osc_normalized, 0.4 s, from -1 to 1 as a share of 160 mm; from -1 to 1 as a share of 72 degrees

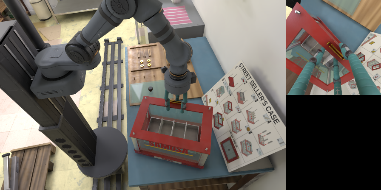R 559 -167 183, -1 -1 -100, 36 93 -1, 57. Base. Camera 439 -643 875, -3 63 -77, 99 -9 -10

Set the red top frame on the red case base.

[0.003, -0.002, -0.009, 0.013, -0.003, 0.001, -0.13, 0.000, 0.000, 0.000]
